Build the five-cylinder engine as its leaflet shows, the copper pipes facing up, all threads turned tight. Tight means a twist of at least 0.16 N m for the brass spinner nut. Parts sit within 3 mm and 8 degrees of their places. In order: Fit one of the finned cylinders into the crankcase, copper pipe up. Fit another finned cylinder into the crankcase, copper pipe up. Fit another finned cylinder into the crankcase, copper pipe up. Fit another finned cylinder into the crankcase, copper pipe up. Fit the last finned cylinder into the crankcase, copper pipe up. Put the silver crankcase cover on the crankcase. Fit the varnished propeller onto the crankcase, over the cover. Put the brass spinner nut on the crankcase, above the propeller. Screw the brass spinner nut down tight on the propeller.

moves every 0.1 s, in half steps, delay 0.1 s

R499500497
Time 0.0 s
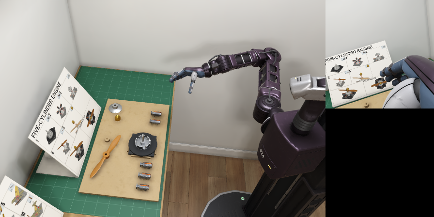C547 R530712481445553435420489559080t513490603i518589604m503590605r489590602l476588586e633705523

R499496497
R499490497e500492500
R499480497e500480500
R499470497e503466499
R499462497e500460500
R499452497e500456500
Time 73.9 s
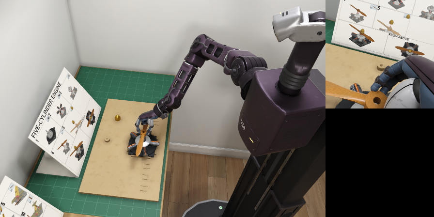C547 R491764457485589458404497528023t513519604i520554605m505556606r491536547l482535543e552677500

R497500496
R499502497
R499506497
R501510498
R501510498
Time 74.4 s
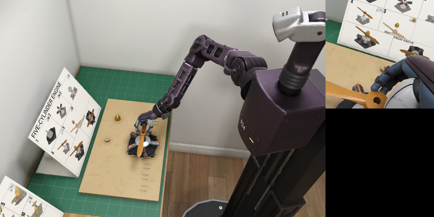C547 R490765457486590458403496524023t513519604i520554605m505556606r491536547l482535543e552678500

R501510498
R499510497t499510498r500501500
R499510497
R501510498
R501510498
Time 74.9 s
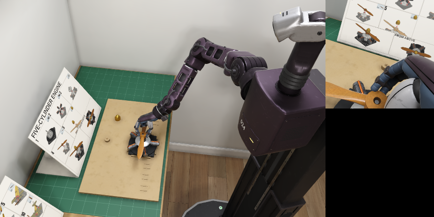C547 R490768457486590458403496524023t511519604i520554605m505556606r491536547l482535543e552680499

R501510498
R501510498502500501500
R501508498
R501504498
R501502498
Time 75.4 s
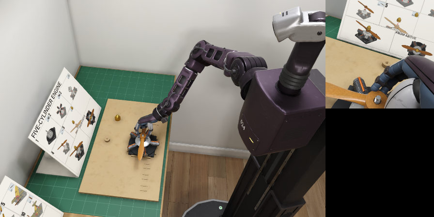C547 R490771457486590458403495524023t511519604i520554605m505556606r491536547l482535543e553682498

hold
R501500498
Rt501512498i499495499m500492497
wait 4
Rt501511498
R501498498t500505499i500497499m500496499
R501496498t500499500i500501500m500501500
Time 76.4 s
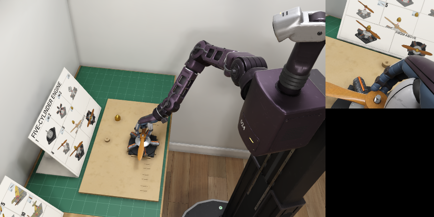C547 R490771457486590458403495524023t512519604i520554605m505556606r491536547l482535543e553682498

R501494498t500498500i500503500m500502500
R499492497t500496500i500504500m500504500
R499486497t500489500i500514500m500512499r500499502l500499502
R499478497t500486500i500517500m500516499
R495462504t501490500m500512499r500498505l501498505
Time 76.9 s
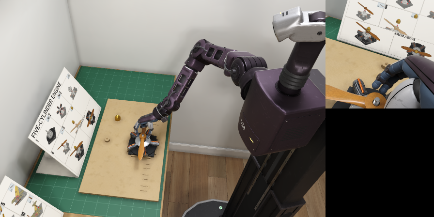C547 R490768457486590458403495524045t512509605i520567605m505568605r491535548l481534544e552680499

R488450514503502499500t501496500m500506500r500499503l500500503
R469450536509506496500l500500503
R449458556517512493500r500500502l500500501
R433470573525518488500l500500501
R426482582530522487500l501500501
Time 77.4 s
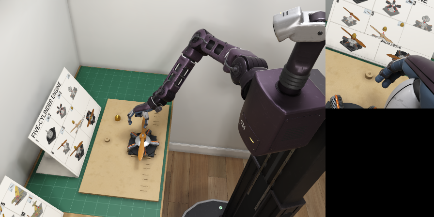C547 R481758469487594469405497531056t513505605i520574605m505574605r491534553l481534548e548670501

R423492588531522485500r500500502
R423500588529522484500
R427504583527520483500l500500501
R435508574524518486500r500500501
R447512560517514489500l500499501
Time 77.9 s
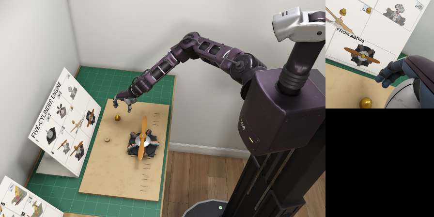C547 R462758491497600494412500547056t513505605i520574605m505574605r491534555l482534549e537673494

R462514545513510493500e458520464
R478512527
R489506512
R498502504
hold
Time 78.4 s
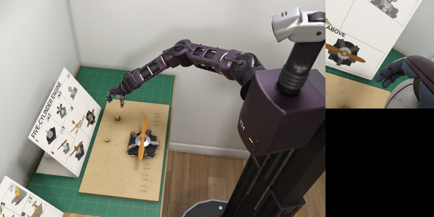C547 R456761498500600499414500551056t513505605i520574605m505574605r491534555l482533550e531676489

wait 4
R504500497
hold
R504498497
hold
hold
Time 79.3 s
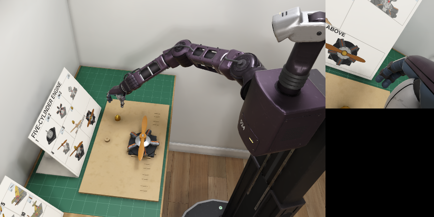C547 R456761498500600499414500551056t513505605i520574605m505574605r491534555l482533550e531676489

hold
R501502498
R501514498e499518497
R502532496e499534497
R504548497e497546496
R501550498e496550495
R500544500e497548496
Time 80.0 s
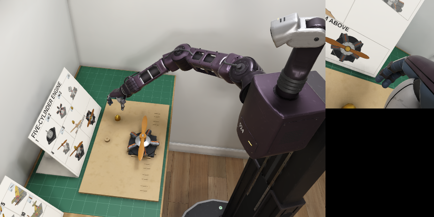C547 R457768498500600499414500550056t513505605i520574605m505574605r491534555l482533550e531685488

R501540498e499544497
R502536496e500538500
R502538496e500540500
R501532498e501538503
R503520499e503528506
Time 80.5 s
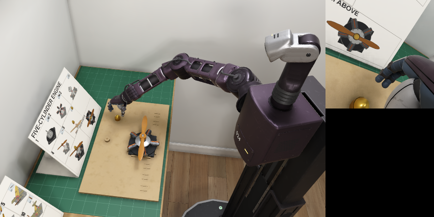C547 R456779498500600499414500551056t513505605i520574605m505574605r491534555l482533550e531695488

hold
hold
R502498496
hold
hold
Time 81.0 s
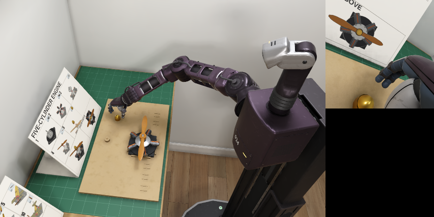C547 R456780498500600499414500551056t513505605i520574605m505574605r491534555l482533550e532696489

R503508499501500498500t500505500i500494500m500495500
R503516499
R503524499m500495500
R501526498t500504500i500495500m500495500
R503524499t500504500i500495500m500495500
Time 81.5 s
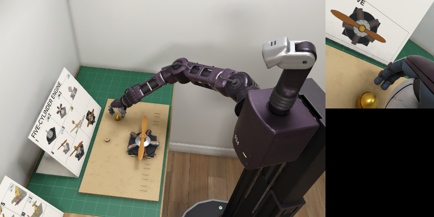C547 R457784499500600500414501551046t513510605i520568605m505569605r491534555l482533550e530700486

R503520499t500504500i500495500m500495500
R503512499t500504500i500495500m500495500
Rt500504500i500495500m500495500
Rt500504500i500495500m500495500
Rt500504500i500495500m500495500
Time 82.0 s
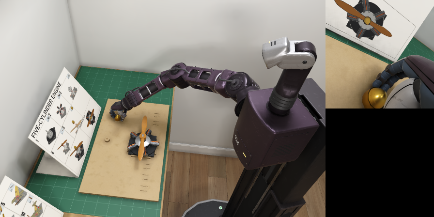C547 R457788499500600500414500551033t513515605i520560605m505561605r491534555l482533550e530702484

Rt500505500i500495500m500495500
Rt500505500i500495500m500495500
Rt500502500i499500500m500494500
Rt499500500m500494500
R501498498t500506499i499497499m500498499
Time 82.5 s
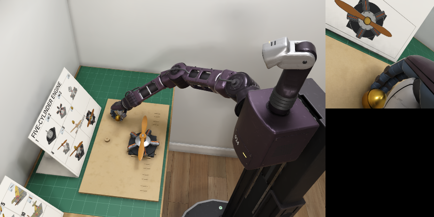C547 R457788499500600500414500551025t513518605i520557606m505556606r491534555l482533550e530702484

Rt501512498i500493499m500496498r500500499l501500499
R502496496t501515496i500492498m500496497r500500498l501500498
Rt501512497i499495499
R501494498i499494498r500500498l501500498
Rr500500498l501500498
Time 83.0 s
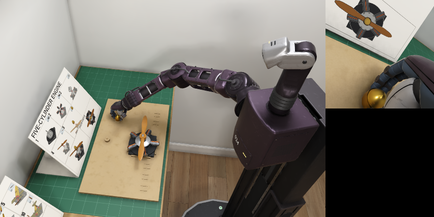C547 R457788499500600500414501551023t513520604i520556606m505555605r492534553l482533548e530701485

Rr500500498
Rt501512498r500500498l500500498
Rt501512497r500500498l500500498
R504494497m500495498r500500498
R504482497t501513497r500500498l500500498e497484501
R503464499i499493498r500501498e498466499
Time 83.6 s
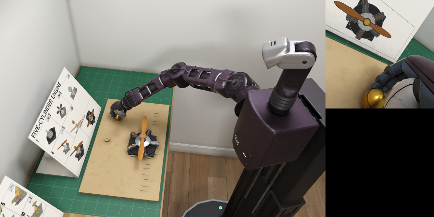C547 R457787499500600500414501551023t513520604i520556605m506555605r492534550l482533545e530700485

R501448498t502513497m499494498l500501499e498452499
R502440496t502514497i498492498l500501499e502446505
R504442497r500501499e503448506
R503448499m500494498l500501499e501452503
R503454499e498456499
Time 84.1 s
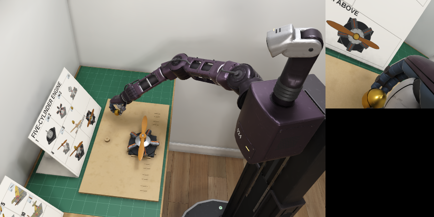C547 R457774499500600500414500551023t513520605i520556605m505555605r492535548l482534543e530687486

R502460496e497460496
R502470496e496470491
hold
hold
hold
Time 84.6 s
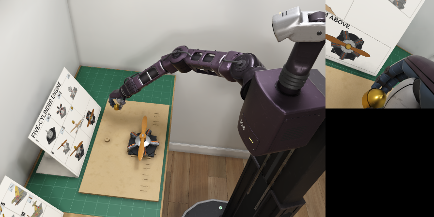C547 R457767499500600500414500551023t513520605i520556605m505555605r492535548l482535543e529681485

hold
hold
R507490490502502501500
R517480482
R531468464503500504500
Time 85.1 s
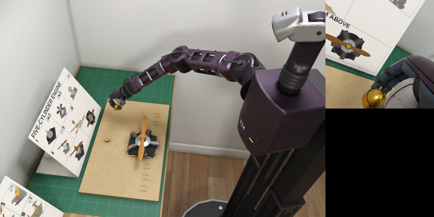C547 R457767498500600500414500551023t514520605i520556605m505555605r492535548l482535543e531680487

R547458448t500514496r499501499
R563454425503500504500
R576454411503500504500
R577462405502498505500
R572472414501494503500
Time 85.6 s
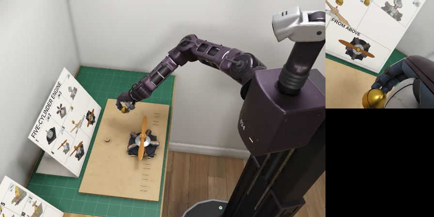C547 R471756482497600503414496551023t513520604i520556605m505555605r491536547l482535543e540672496

R559484430501480503500
R545492447501462503500
R533498461501434503500
R523498474501412503500
R519500481499396502500
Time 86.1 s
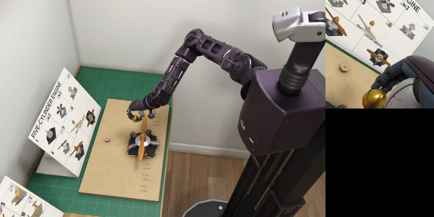C547 R483753467492600502402492519023t513520604i520556605m505555605r491536547l482535543e546668501

R516502484497390501500
R511502488497396501500
R507500490497406501500
R503498490499408502500e466496486
R504500489501396498500
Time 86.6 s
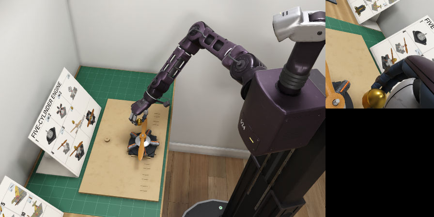C547 R486754464493599493423490438023t513520604i520556605m505555605r491536547l482535543e544663501

R512508491508384493500
R507502490509384496500
R506502489511382497500
R505502487510382499500
R505504487510382499500e427518429
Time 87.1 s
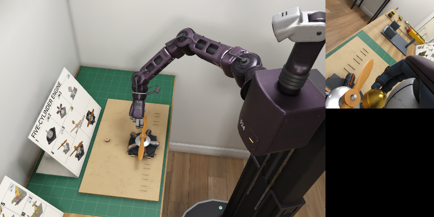C547 R488755462502600497511496401023t513520604i520556605m505555605r491536547l482535543e529669490

R505504487507382499500e429514425
R505504487504380500500e435510426
R506504485503380499500e443498428
R505504487503380499500e449490434
R507506488500382500500e461490447
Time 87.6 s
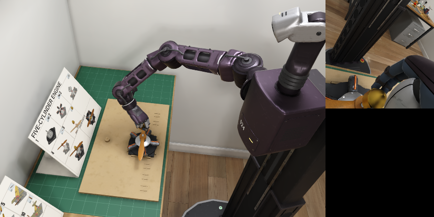C547 R490757460502600504591500458023t513520604i520556605m505555605r491536547l482535543e514669473

R507510488500384500500e474490461
R507510490501386498500e480488469
R507512490503394499500e481488472
R507514492502408501500
R504514493502422501500
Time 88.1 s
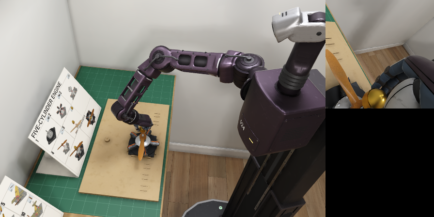C547 R491760458498600505585499552023t513520604i520556605m505555605r491536547l482535543e508667465

R506516494500442500500
R505516496500462500500
R504512497500480500500
R502506496500490500500
R501502498
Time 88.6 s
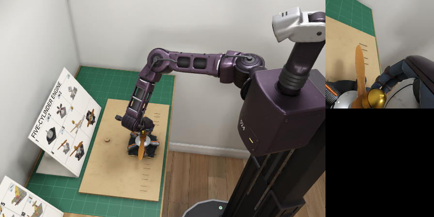C547 R491764457497600504559499581023t513520604i520556605m505555605r491536547l482535543e508667463

R503500499
Rt502514497i499491498m500495499
hold
hold
R503500499
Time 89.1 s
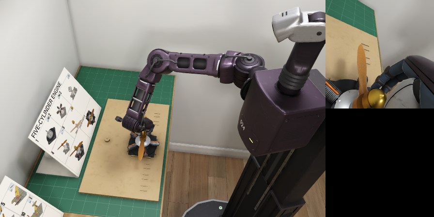C547 R491764457497600504559499581023t513520604i520556606m505555606r491536547l482535543e508668463

R503504499
R503506499
R503508499
R503508499
R501508498
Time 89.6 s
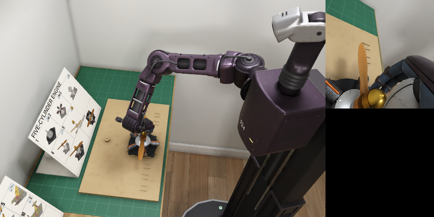C547 R491766457497600504559499581023t513520604i520556606m505555606r491536547l482535543e508669462

R501504498
R503498499
hold
hold
hold
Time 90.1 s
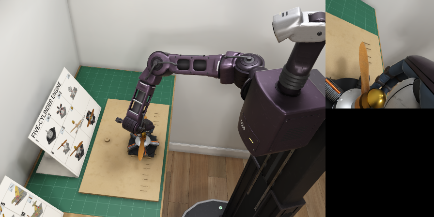C547 R491767458497600504559499581023t513520605i520556606m505555606r491536547l482535543e508669462

hold
hold
R501498498500516500500
R501498498500536500500t501516496i498490497m500495498
R501498498500562500500t502516496
R502498496500582500500
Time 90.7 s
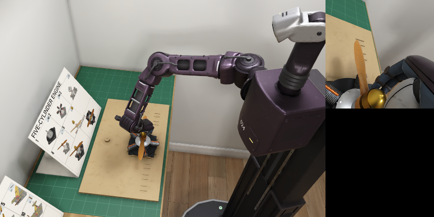C547 R491767457498600504576499565023t512520605i520555606m505555606r491536547l482535543e508671462

R502498496500598500500m500494498
R501500498499608502500
R501500498499614502500
R501498498499618502500
R501498498500618500500
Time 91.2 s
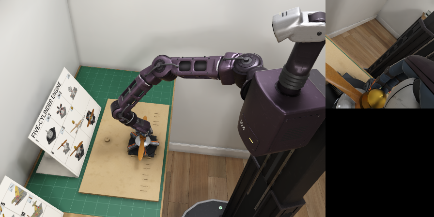C547 R491767457502600505597499476023t513520605i519555606m505555605r491536547l482535543e513677466

R501500498500616500500
R503500499499616502500
R502500501499616502500e548484571
R502500501499616502500
R502500501499616502500
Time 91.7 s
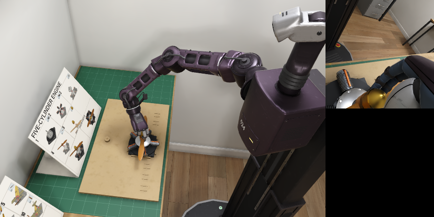C547 R491767457505600501531499405022t512520604i519555606m505555605r491536547l482535543e523675482

R503500499499616502500
R503500499499618502500
R503500499499616502500
R504500500500616500500
R504500500500616500500
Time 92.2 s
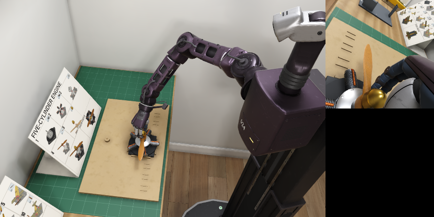C547 R490767457503600496435499424022t513520605i519556606m505555606r491536547l482535543e537670495

R504500500500618500500
R505500498500616500500
R505500498500614500500
R505500498500616500500
R505500498502614501500
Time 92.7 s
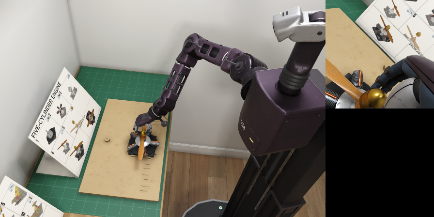C547 R490767458499600494401500517023t513520605i520556606m505555606r491536547l482535543e542676496

R505500496502596501500
R505500496502572501500
R504500497500542500500
hold
hold
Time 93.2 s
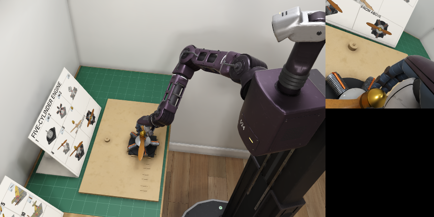C547 R491767458496600496425499566022t513520605i520556606m505555606r491536547l482535543e540684491

R503498499500500500500
hold
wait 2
R502498496502496501500t500513497i499490497m500495498
R502500496503492499500t500505499i500496499m500498499
R502500496501486498500t500499500i500501500m500501500
